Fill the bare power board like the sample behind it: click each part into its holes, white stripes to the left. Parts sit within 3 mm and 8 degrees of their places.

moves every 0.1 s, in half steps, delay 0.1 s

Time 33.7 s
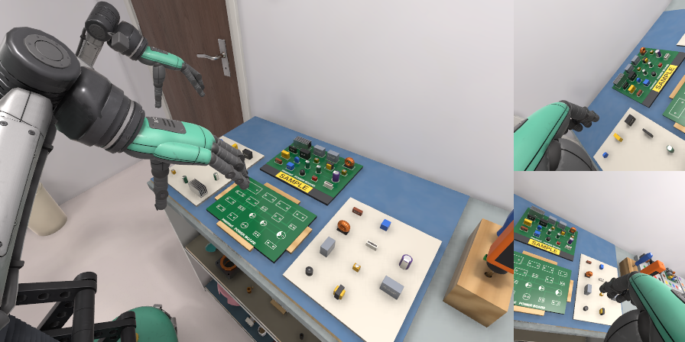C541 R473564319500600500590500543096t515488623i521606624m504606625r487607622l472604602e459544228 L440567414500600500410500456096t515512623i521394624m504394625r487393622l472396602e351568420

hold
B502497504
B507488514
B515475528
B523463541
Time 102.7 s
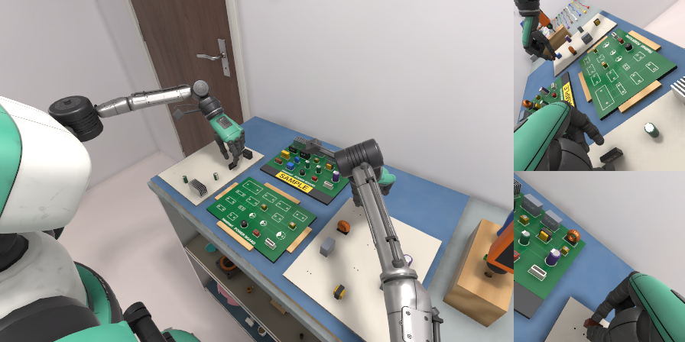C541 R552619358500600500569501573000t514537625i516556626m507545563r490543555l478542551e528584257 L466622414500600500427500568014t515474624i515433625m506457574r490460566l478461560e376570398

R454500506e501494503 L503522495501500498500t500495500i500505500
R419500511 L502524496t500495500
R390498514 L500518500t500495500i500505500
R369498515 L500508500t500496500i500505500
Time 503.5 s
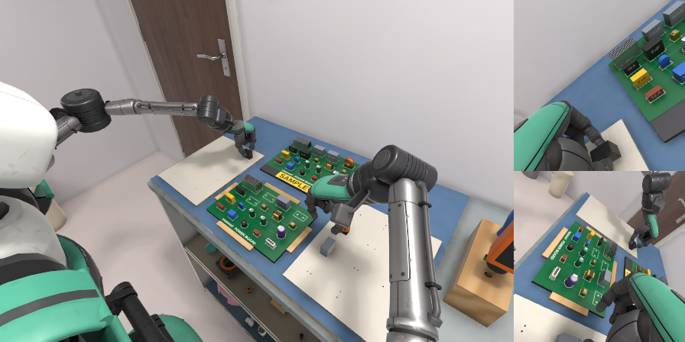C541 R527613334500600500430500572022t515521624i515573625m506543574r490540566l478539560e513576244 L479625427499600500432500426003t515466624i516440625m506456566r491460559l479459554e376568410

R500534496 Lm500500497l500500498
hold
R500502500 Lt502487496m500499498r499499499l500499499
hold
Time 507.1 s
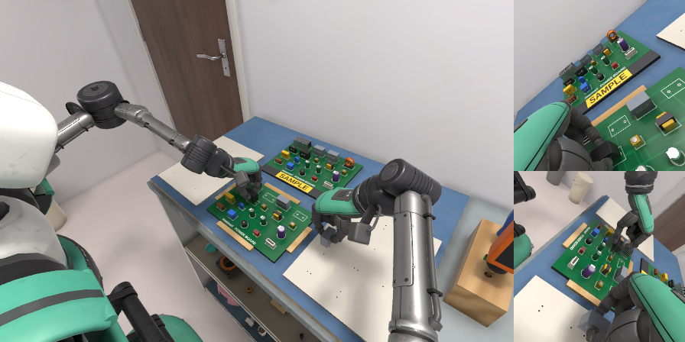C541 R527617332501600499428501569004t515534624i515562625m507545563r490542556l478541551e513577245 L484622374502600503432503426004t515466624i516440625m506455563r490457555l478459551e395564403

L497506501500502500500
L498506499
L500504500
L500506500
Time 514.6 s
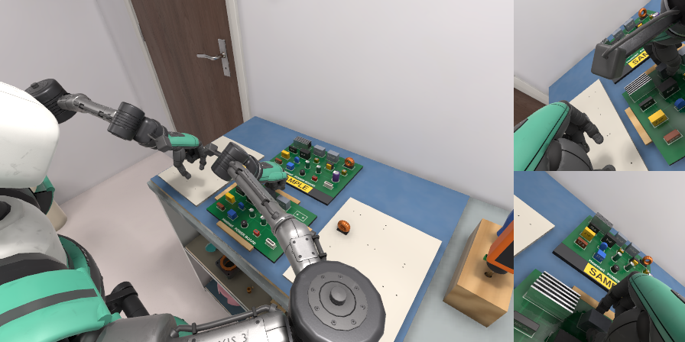C541 R496627376503600503570496572006t515534624i516565625m507545563r490543556l478541551e513578279 L446607385500600500432500427017t515475624i515430625m507457574r490460566l479461560e355562410

R504484497t500493500i500505500m500500502r500499501l500499501
R511468492t500488500i500510500m500499506r500497503l501498503
R538458474r500498506l501498505
R565458454497500501500i499504500m500500506r500500505
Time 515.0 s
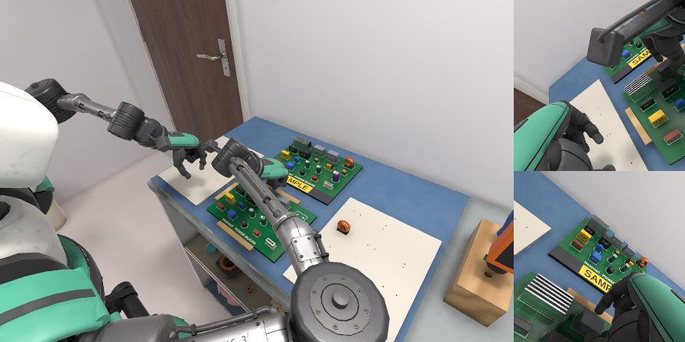C541 R499621374503600503570496572020t515524624i516574625m507544568r490540559l478539554e514576276 L446607386500600500432500427017t515475624i515430625m507457574r490460566l479461560e355561410

R589466439i499498500m500500506r500500504e509482415
R599478431496498503500l500500502e505486411
R603490429r500500502e499492408
R603498429496500503500r500500502l500500502e495498417
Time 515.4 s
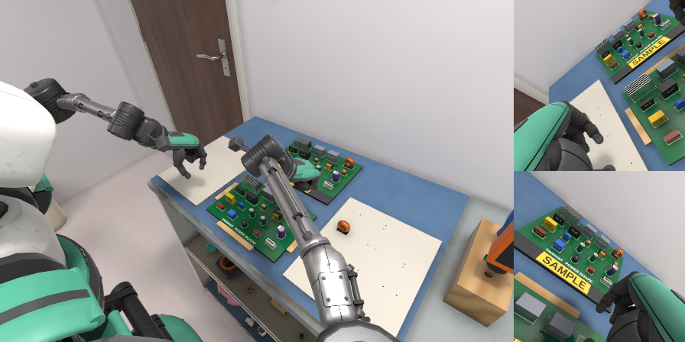C541 R518616360501600501569498572021t515522624i515572625m507543573r490540563l478539557e515574258 L446608385500600500432500427017t515475624i515430625m507457574r490460566l479461560e355562410

R601500432497500501500t500500501m500500501r500500502e490498426
R592506437r500500502l500500502e489500441
R572510451498500499500
R546512467
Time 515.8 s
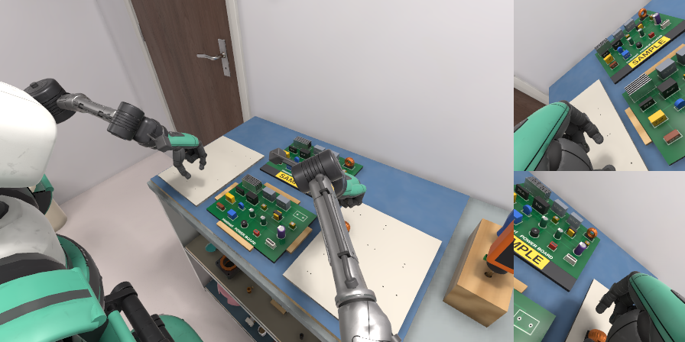C541 R537617347501600500569500572021t515522625i515572625m507543574r490540565l478539559e513574245 L446608385500600500432500427017t515475624i515430625m507457574r490460566l479461560e355561410

R521508486
Rl501500500
R500500500
hold
R500502500t500504500i500498500
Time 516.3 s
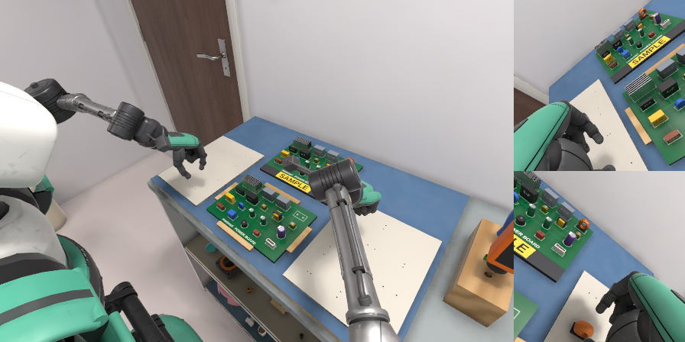C541 R540618345501600500569500572021t515522625i515572625m507543574r490541566l479539559e513574243 L446607385500600500432500427017t515475624i515430625m507457574r490460566l479461560e355561410

R500516500t500506500i500495500
R500532500501500503500t500506500
R500538500t500506500i500495500
R500530500t500505500i500495500
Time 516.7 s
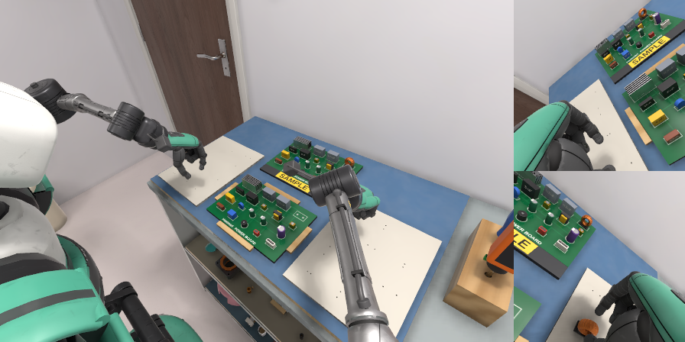C541 R540624345500600500569500572012t515528625i515567625m507543574r490541566l479539559e513576243 L446608385500600500432500427017t515475624i515430625m507457574r490460566l479461560e355561410

R500516500t500505500i500495500
Rt500505500i500495500
Rt500505500i500495500
R498500499t500505500i500495500
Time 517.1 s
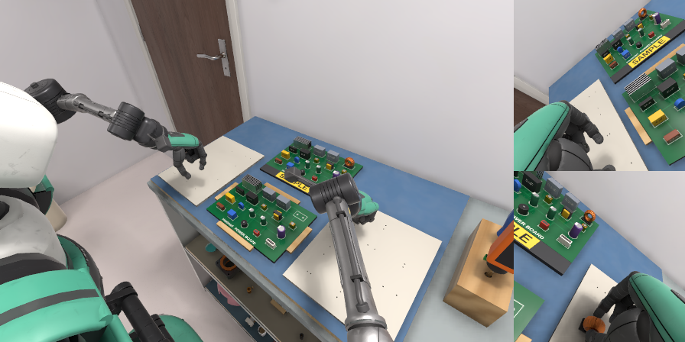C541 R540626345500600500569500572004t515534625i515561625m507543574r490541566l479539559e512576243 L446607385500600500432500427017t515475624i515430625m507457574r490460566l479461560e355561410

Rt500506500i501495500
Rt500506500i501495500
Rt500503499i500497499
Rt501507497i501493497m500500499r500500499l500500499
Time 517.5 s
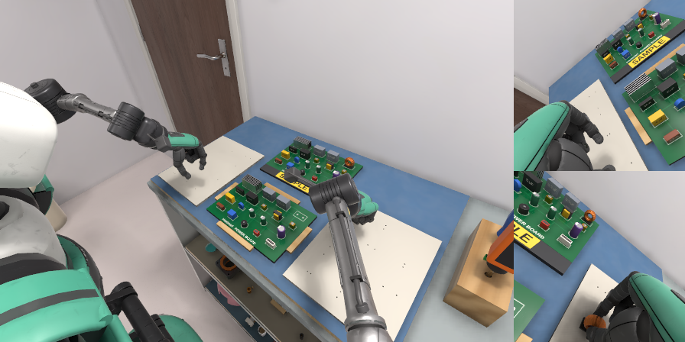C541 R539626345500600500569500572000t515537626i516559626m507543574r490541566l479539559e512576243 L446607385500600500432500427017t515475624i515430625m507457574r490460566l479461560e355561410

R500498500t501511496i502489496m500500497r500500497l500500497
R500492500t501513495i502489496
R500482500498500499500i502489496m500500497r500500497
R497468501m500500497r500500497l501501498
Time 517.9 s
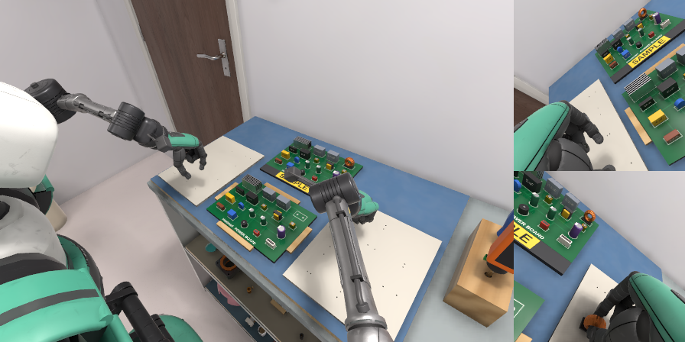C541 R540624345500600499569500572000t515538624i516557625m507544571r490540563l479539557e513576243 L446608385500600500432500427017t515475624i515430625m507457574r490460566l479461560e355561410

R497460501t502512496m500500497l501501498
R500462500m500500497r500500497l501501498
R500472500m500500497r500500497l500500498
R500484500t502508498i501493498m500500497l500500498
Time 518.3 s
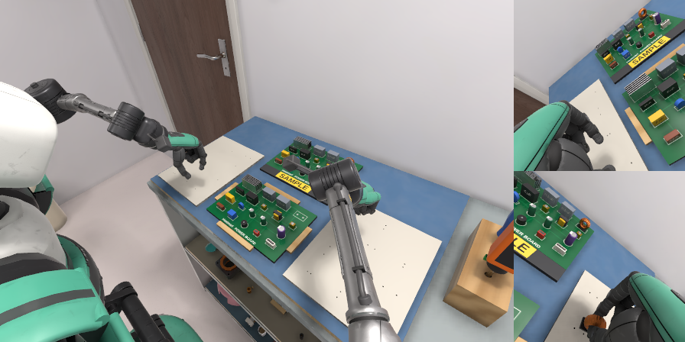C541 R539617345500600499569501572000t515538624i516557625m507544568r490541559l479540554e513574244 L446608385500600500432500427017t515475624i515430625m507457574r490460566l479461560e355561410

Rt501505499i500496499m500500497r500501498
Rm500501498l500501499
Rt501506498r499502500l500501500
R497500501m500500501
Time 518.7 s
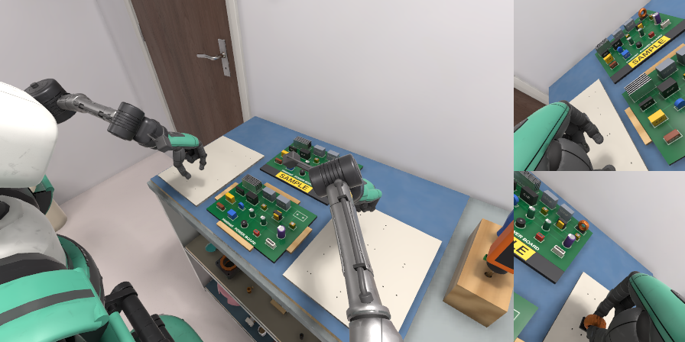C541 R539617345500600499569501572000t515538625i516558625m507545565r490542558l479541552e513574244 L446608385500600500432500427017t515475624i515430625m507457574r490460566l479461560e355561410

R486500506
R467500517
R437498531501502498500e506494528
R413500544501504498500
